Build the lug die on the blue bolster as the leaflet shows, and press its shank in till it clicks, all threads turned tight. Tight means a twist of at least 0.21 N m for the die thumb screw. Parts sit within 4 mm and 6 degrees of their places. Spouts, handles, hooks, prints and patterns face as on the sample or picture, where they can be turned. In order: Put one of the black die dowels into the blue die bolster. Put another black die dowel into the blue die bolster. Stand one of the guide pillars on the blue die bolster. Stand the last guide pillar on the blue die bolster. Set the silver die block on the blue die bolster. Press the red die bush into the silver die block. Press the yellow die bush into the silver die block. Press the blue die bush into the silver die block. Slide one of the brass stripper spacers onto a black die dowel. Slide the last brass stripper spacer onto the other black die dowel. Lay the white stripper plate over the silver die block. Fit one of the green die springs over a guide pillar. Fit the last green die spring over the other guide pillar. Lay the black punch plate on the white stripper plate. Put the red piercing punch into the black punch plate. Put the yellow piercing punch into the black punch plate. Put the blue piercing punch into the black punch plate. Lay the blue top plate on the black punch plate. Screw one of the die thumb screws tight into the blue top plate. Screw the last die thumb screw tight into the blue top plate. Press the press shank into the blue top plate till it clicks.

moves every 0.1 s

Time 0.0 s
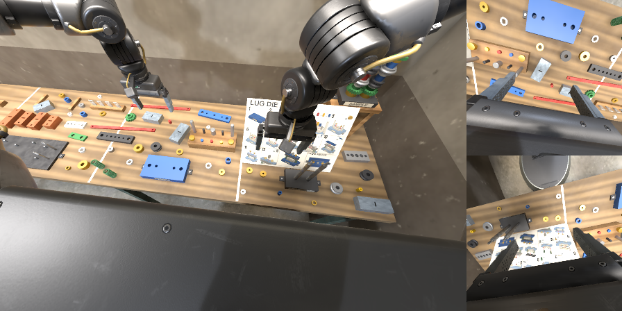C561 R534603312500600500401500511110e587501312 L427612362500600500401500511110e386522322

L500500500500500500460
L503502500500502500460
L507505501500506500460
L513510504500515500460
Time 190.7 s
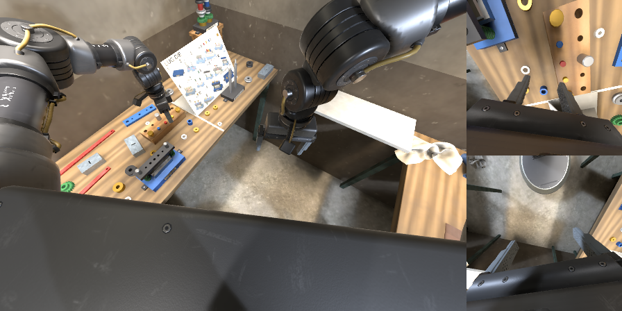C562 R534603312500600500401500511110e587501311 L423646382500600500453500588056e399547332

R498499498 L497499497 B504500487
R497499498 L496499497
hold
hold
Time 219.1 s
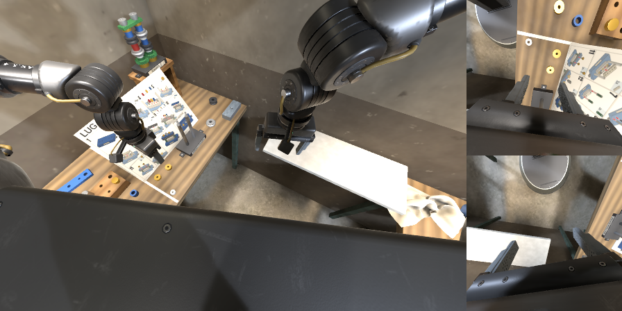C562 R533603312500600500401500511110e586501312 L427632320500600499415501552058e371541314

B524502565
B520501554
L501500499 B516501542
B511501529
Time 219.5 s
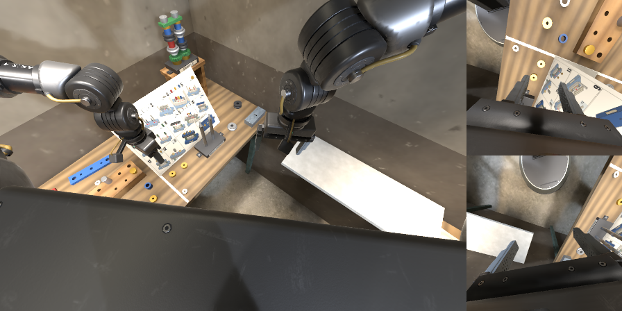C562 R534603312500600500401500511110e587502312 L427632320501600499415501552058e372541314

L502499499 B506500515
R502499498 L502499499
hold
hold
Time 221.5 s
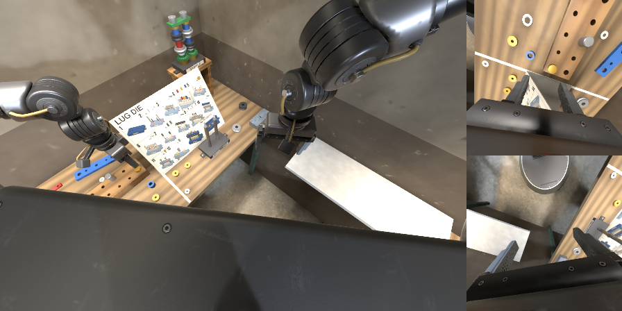C561 R534603312500600500401500511110e587502312 L398639318501600499417501556058e352547287

L447512501501507501500
L447512503500507501500
L447512505500507500500
L447512509501507500500
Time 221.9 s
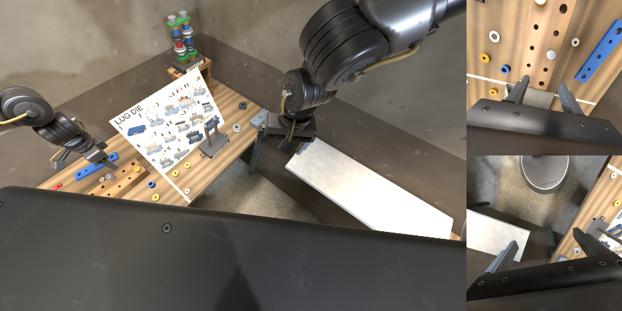C561 R534603312500600500401500511110e587502312 L376644319501600499423501564058e346550274

L448512511501507501500
L449512514500507501500
L450513516500507501500
L452516517500507501500e504500515
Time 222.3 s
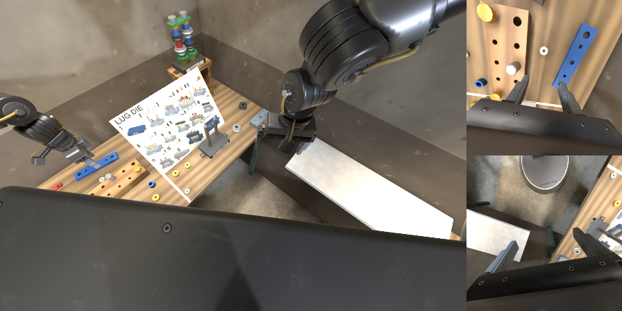C561 R534603312500600500401500511110e587502312 L357649323501600499429501570058e346551272

L455520517501507501500e506501522
L464523515501507501500e509505521
L474525510501507501500e507511521
L487522505500505500500e507511514
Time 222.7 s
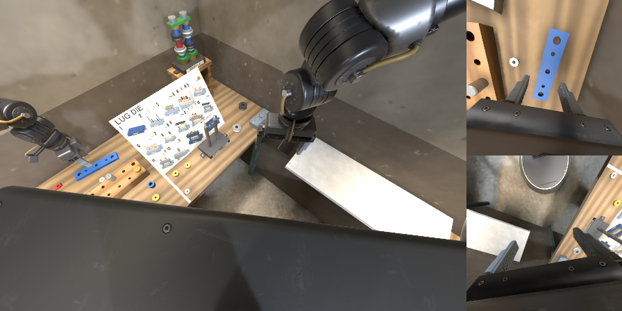C561 R534603312500600500401500511110e587502312 L339659329500600500437500577058e349553280

L496516502500503500500
L500508501
hold
hold
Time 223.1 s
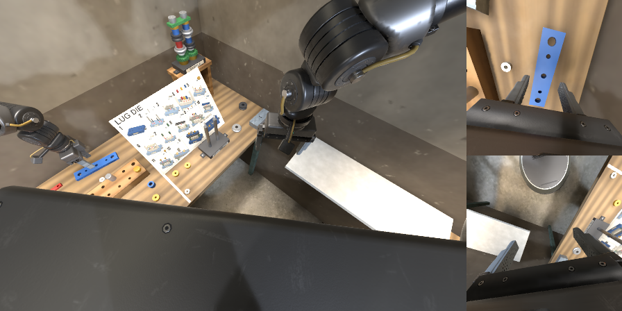C561 R534603312500600500401500511110e587502312 L337663330500600500439500579058e350555283

hold
hold
L500505499
L500511499
L501518499500499500500
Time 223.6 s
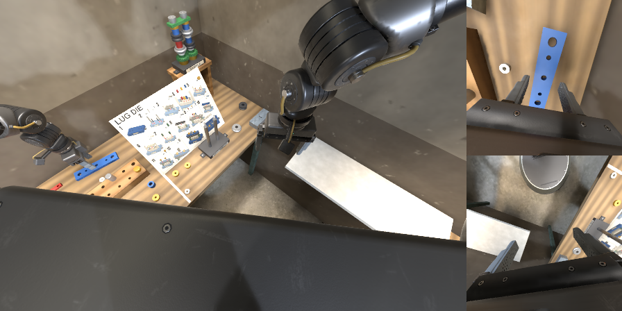C561 R534603312500600500401500511110e587502312 L337666330500600500439500579058e350556284

L501522499
L501520499
L500514500
L500507500
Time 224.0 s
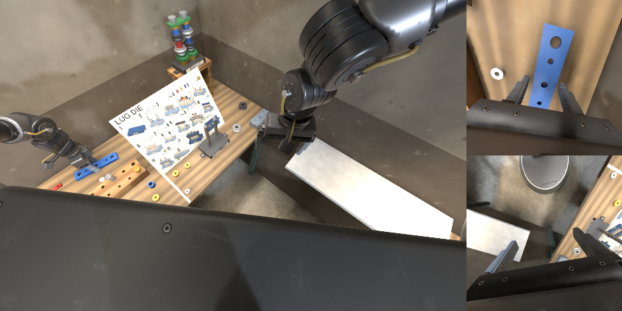C561 R534603312500600500401500511110e587502312 L337674330500600499438501579058e352560287

hold
hold
hold
L500500500500500500460
L500500500500500500460
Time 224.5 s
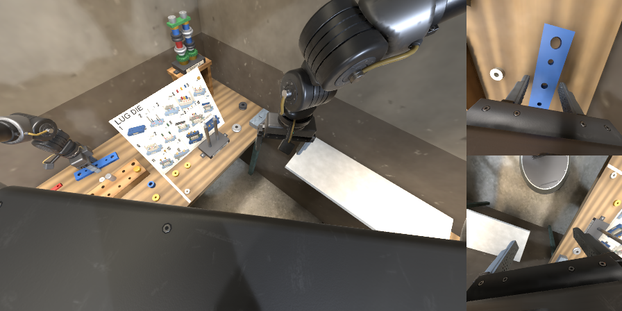C561 R534603312500600500401500511110e587502312 L337674330500600500438500579054e352561287

L501500500500500500460
L501500500500500500460
L501500500500500500490
L501500500500500500490
L501496500500500500490
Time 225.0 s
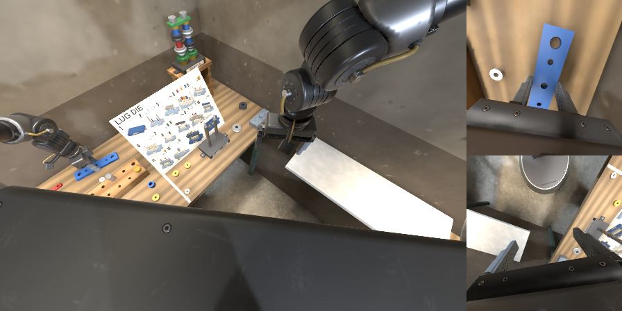C561 R534603312500600500401500511110e587502312 L337674330500600500438500579044e353561287

L501491500
L502480500
L507467500
L517457500
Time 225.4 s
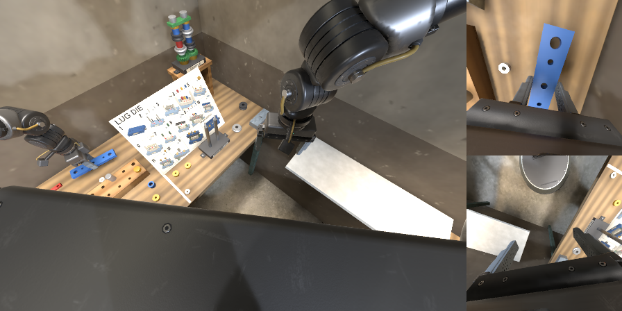C562 R534603312500600500401500511110e587501312 L339665329500600500438500579044e351557283

L527453499
L533456500
L534464500
L529476500
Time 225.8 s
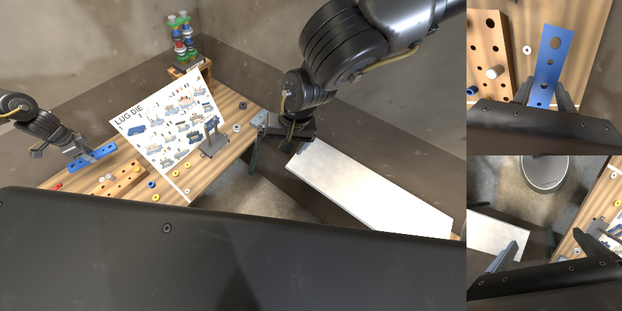C561 R534603312500600500401500511110e587502312 L350651330500600500438500578044e348551277

L520490500
L512497500
hold
hold
hold
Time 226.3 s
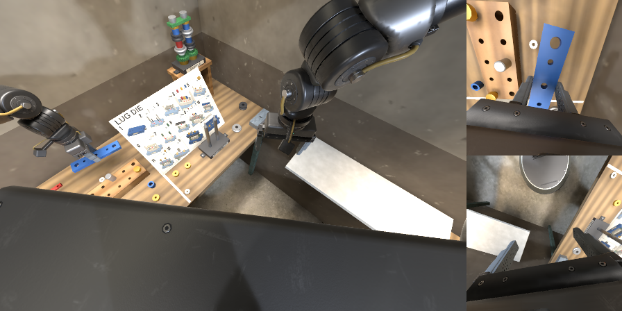C562 R534603312500600500401500511110e587502312 L356649330500600500438500579044e348551277

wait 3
L502497499
hold
L501497499
hold
hold
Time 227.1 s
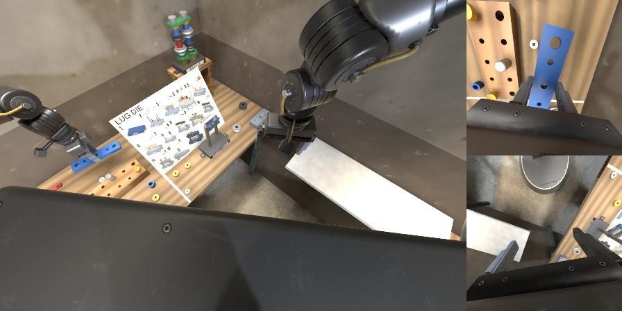C562 R534603312500600500401500511110e587502312 L356649330500600500438500579044e348551277

B500500503
B498500511
B496500523
L499497498 B495500536
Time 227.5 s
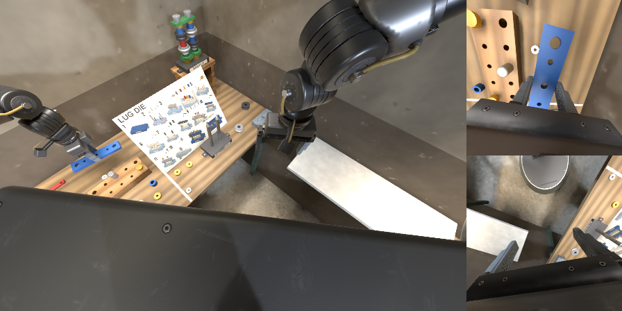C562 R534603312500600500401500511110e587501311 L356649329500600499438500579044e347551276

R498499498 B494500548
L498498497 B492500557
B490499565
B489499572
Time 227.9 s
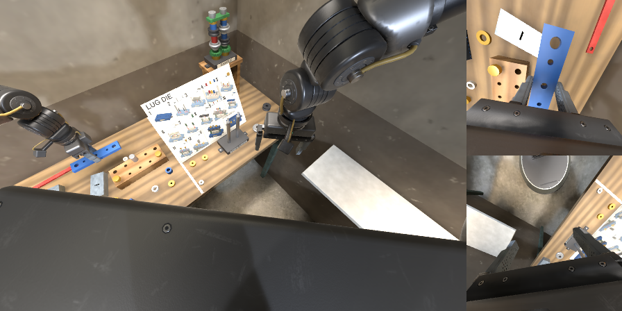C562 R534603312500600500401500511110e584502313 L356649329500600499438500579044e346551271

B489499575
R501499498 L501496498 B489499577
B489499579
B489499577
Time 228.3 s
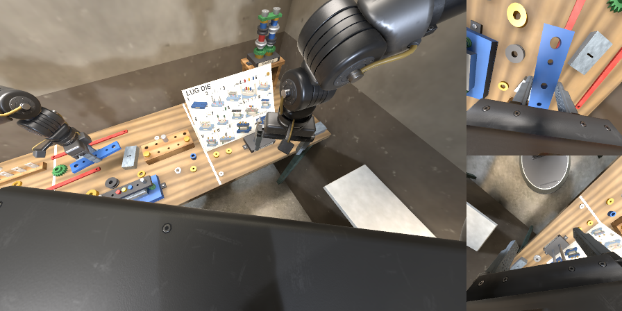C562 R534603312500600500401500511110e587502312 L356649329500600500438500579044e348551276

B489499574
B490499568
B492499560
B493499551
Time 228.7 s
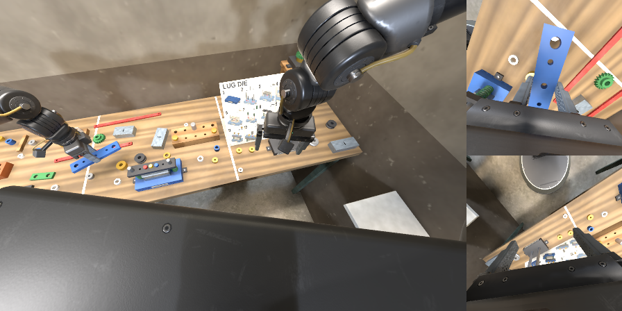C561 R534603312500600500401500511110e587502312 L356649329500600500438500579044e348551276

L503497501 B494499541
L503497502 B496500530
B498500517
R503500499 L503497502
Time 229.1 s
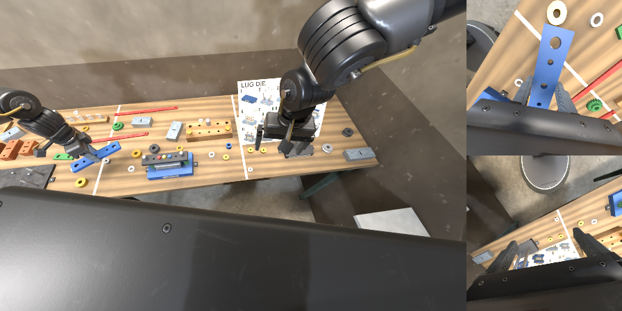C561 R534603312500600500401500511110e587502312 L356649329500600500438500579044e348551277

hold
hold
hold
L500497499
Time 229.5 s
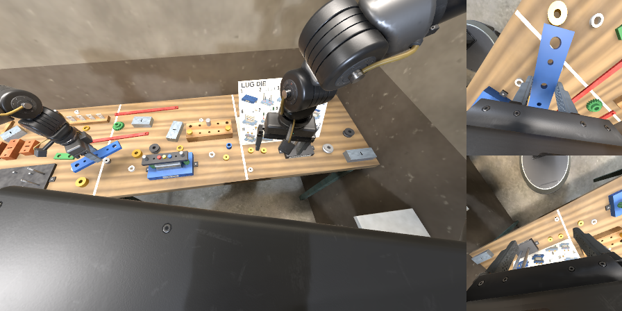C562 R534603312500600500401500511110e587501312 L356649330500600500438500579044e347551277

R500500499
hold
hold
hold
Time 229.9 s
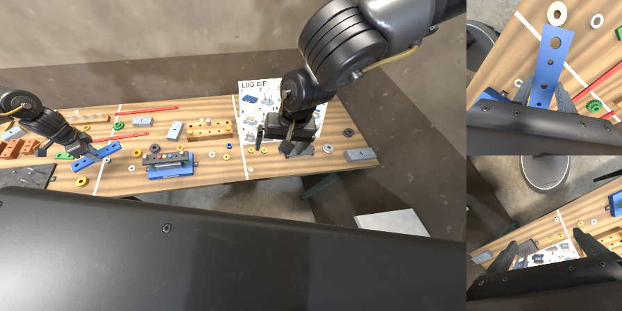C562 R534603312500600500401500511110e587502312 L356649330500600500438500579044e348551277

hold
L501491499500501500500
L504485499500503500500
L513479499500506500500
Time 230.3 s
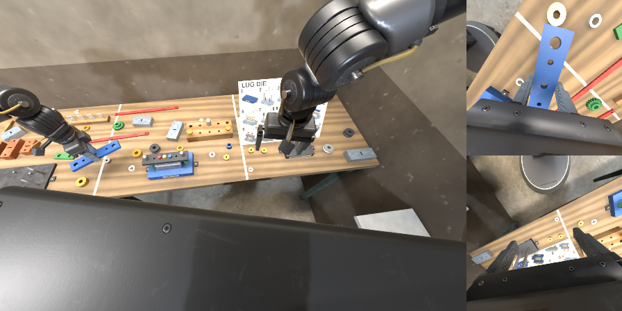C562 R534603312500600500401500511110e587502312 L357647330500600499440500580044e348550276

L524477499500508500500
L538479499500509500500
L550483500500510500500
L555489499500511500500
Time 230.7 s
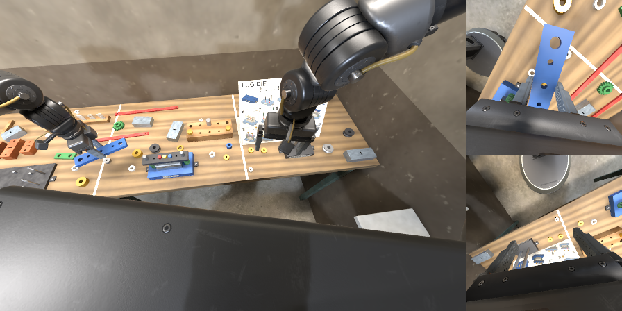C561 R534603312500600500401500511110e587502312 L367640329500600500448500586044e348549278

L557494499500511500500
L557497499500510499500e513497530
Re500499500 L557497499500510499500e517496534
L557496499500510499500e520496537
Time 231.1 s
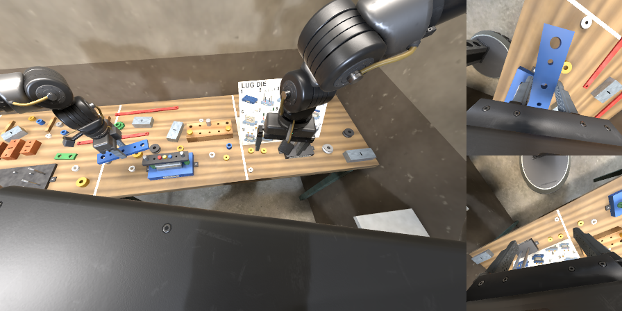C561 R534604312500600500401500511110e587502312 L393639330500600500463500593044e353549290

Re500500499 L557497498500510500500e526493542
L556496499500510500500e531490543
L554496499500510500500
L549498499500510499500
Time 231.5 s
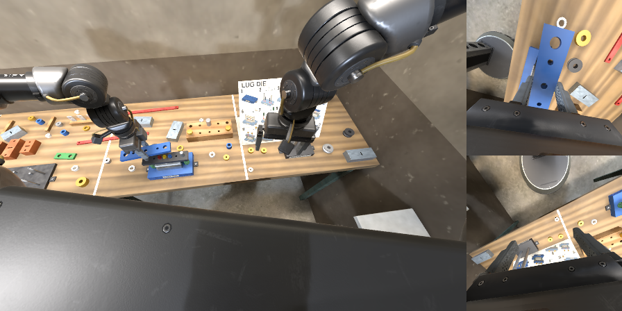C562 R534603312500600500401500511110e587501312 L416638329499600500477500597044e365546308

L539502499500509499500
L525506499500507500500
L512508499
L503505499
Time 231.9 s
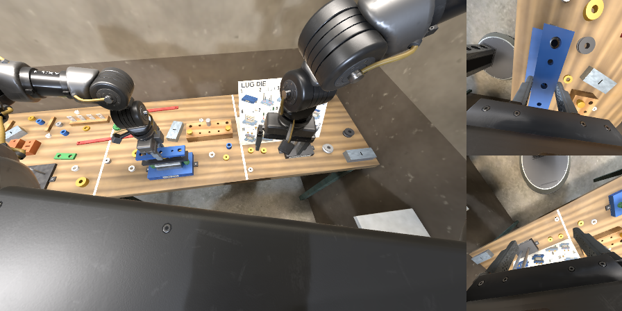C562 R534603312500600500401500511110e586501312 L427641329499600500487500599044e374548317

hold
hold
hold
hold
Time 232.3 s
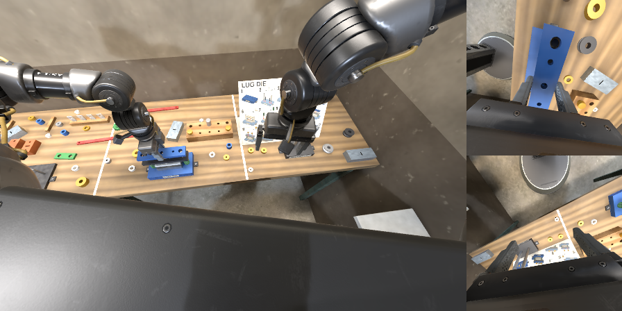C562 R534603312500600500401500511110e587501312 L428642329500600500487500599044e374549317

hold
L500498501500500499500
L500500501
L500502500
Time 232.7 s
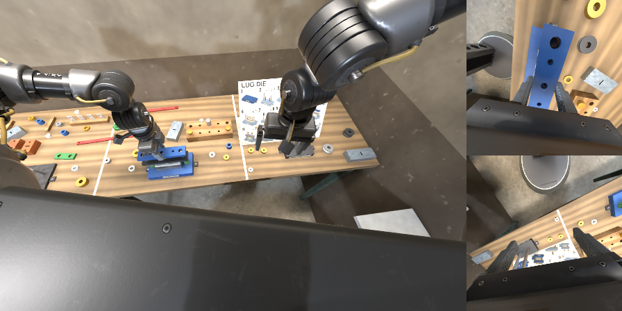C562 R534603312500600500401500511110e587501312 L427642330500600500487500599044e374549316

L501503499
L501503499
L500504500
L500506500
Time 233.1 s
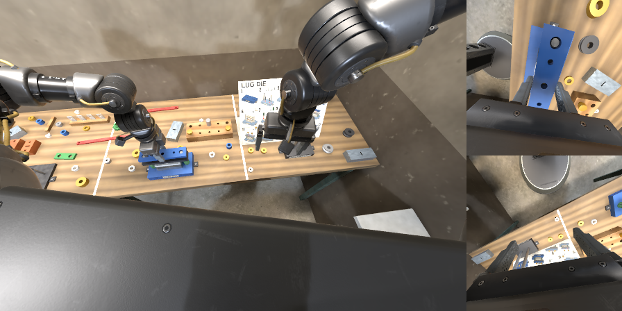C562 R534603312500600500401500511110e587501312 L427645330501600500487500599044e374551316

L500505499
L500502499
hold
L501499500
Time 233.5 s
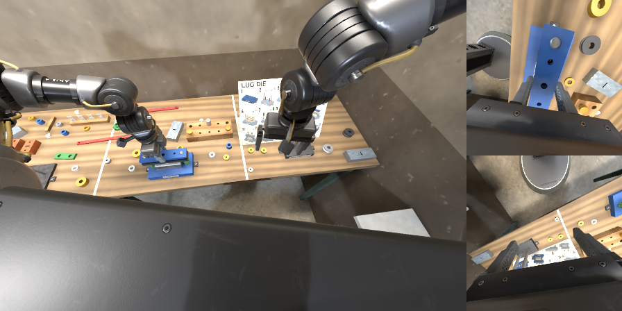C561 R534603312500600500401500511110e587501312 L427646330500600500487500599044e374552317

hold
hold
L501501500500500500512
hold
hold
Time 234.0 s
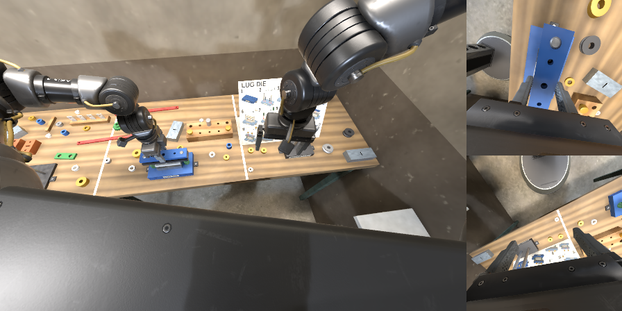C561 R534603312500600500401500511110e587501312 L428646330500600500487500599051e375552317

hold
L500497499
L499492499
L501485502e500487501
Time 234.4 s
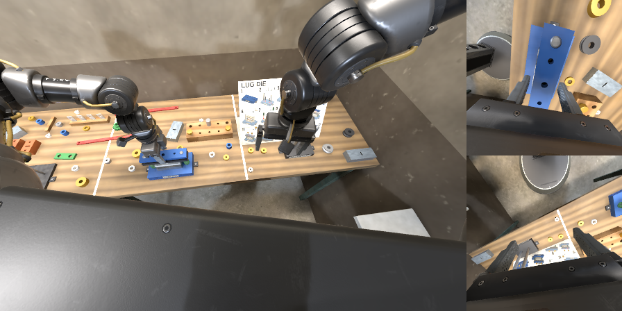C562 R534603312500600500401500511110e587501312 L428645330500600500487500599056e374551317

L504478508
L509480520
L515491533
L520503543
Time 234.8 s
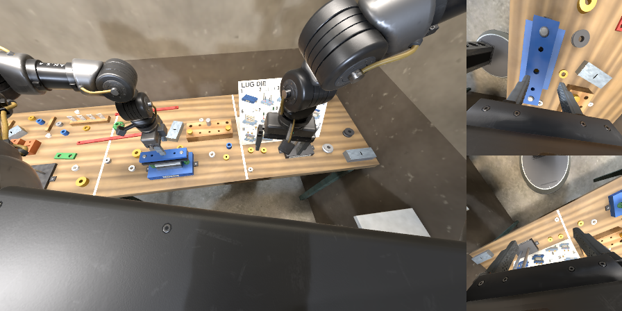C561 R534603312500600500401500511110e587501312 L431638338500600500486500599056e378546321

L521512546
L521517546
L521519545e537509522
L520521543
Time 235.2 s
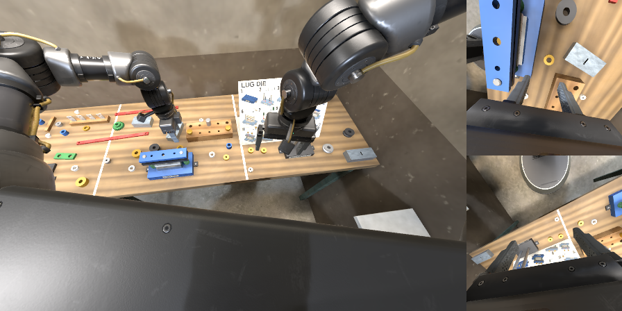C562 R534603312500600500401500511110e587501312 L439645356500600499486501599056e392550329

L519524541
L514528533
L509529522
L504527512
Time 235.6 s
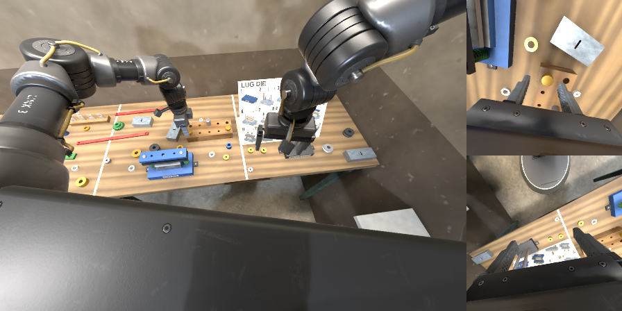C562 R534603312500600500401500511110e586501312 L445655370500600499486501599056e405557335

L501521504
L500512500
hold
hold
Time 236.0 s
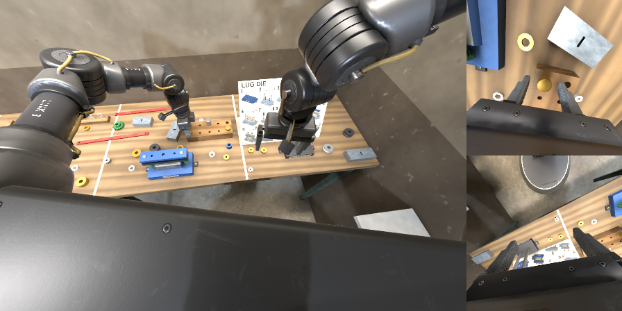C561 R534603312500600500401500511110e587501312 L446661371500600500487500599056e408561335

hold
hold
hold
L499500500
hold
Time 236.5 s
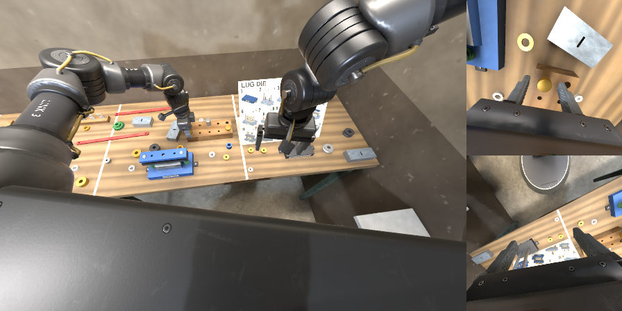C561 R534603312500600500401500511110e587501312 L446661371500600500487500599056e408561335

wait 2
L500500500500500500460
L500500500500500500460
L500500499500500500460
L500500499500500500460
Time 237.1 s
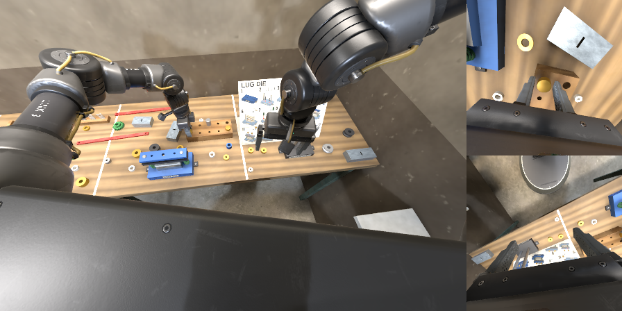C561 R534603312500600500401500511110e587501312 L445661371500600500487500599029e407561335

L500500500500500500471
hold
L500497500
L500491500
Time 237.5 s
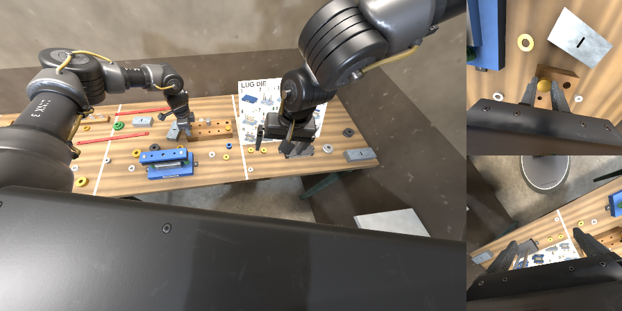C561 R534603312500600500401500511110e587501312 L445661371500600500487500599026e407561335

L499480499
L499469498
L494461491e484472497
L485459478
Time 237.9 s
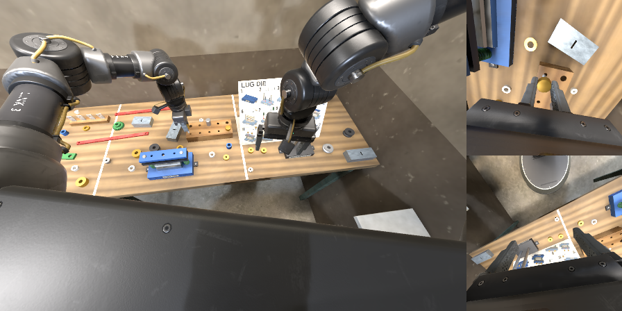C562 R534603312500600500401500511110e586501312 L444648369500600500487500599026e403553334

L477463467
L472470460
L468476456e457482475
L468479455e459477473
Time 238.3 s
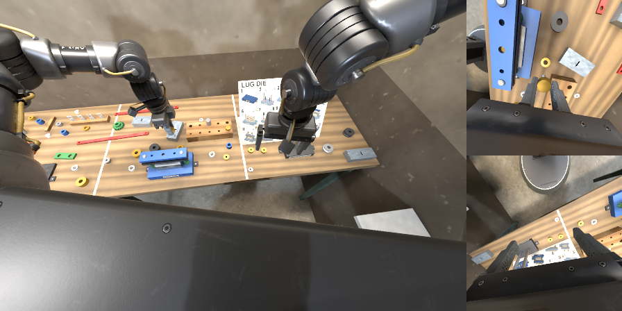C561 R534603312500600500401500511110e587501312 L432636352500600501487500599026e386544326

L469481454e462481471
L469483453e460488467
L470488456e464495467
L473495461
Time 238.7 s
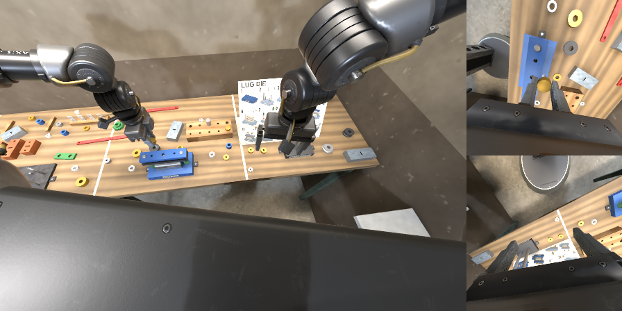C561 R534603312500600500401500511110e587501312 L420630334500600500487500599026e370538313

L480504472
L489510484
L497510495
L500505499
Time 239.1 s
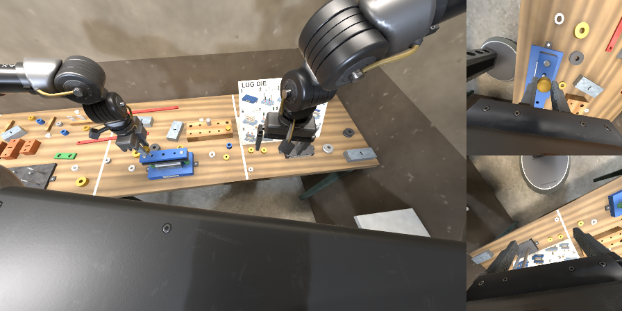C561 R534603312500600500401500511110e587501312 L416633328500600500487500599026e365541307

hold
hold
hold
L500501500
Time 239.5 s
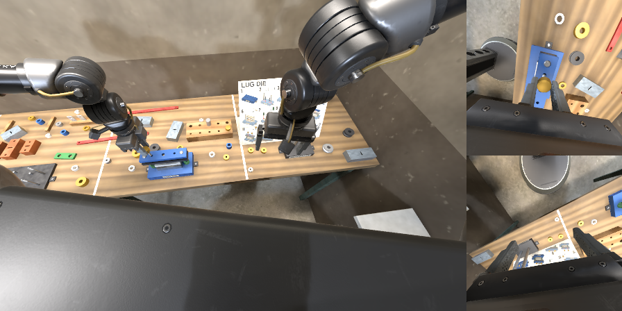C561 R534603312500600500401500511110e587501312 L416633328500600500487500599026e365541307

L500502501500500501500
L500503501
L500503500
L500504499
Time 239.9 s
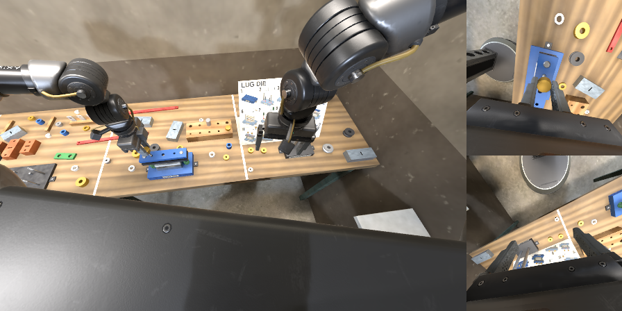C562 R534603312500600500401500511110e587501312 L416634328499600500487500599026e365542307

L500505499
L500508500
L500510500
L500509500
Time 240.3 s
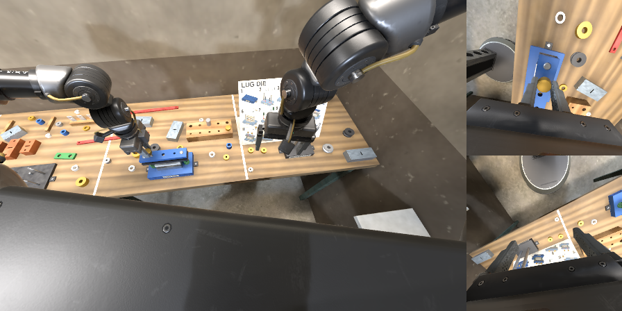C561 R534603312500600500401500511110e587501312 L416638328499600500486500599026e365544308

L500508500
L500506499
L500504499
hold
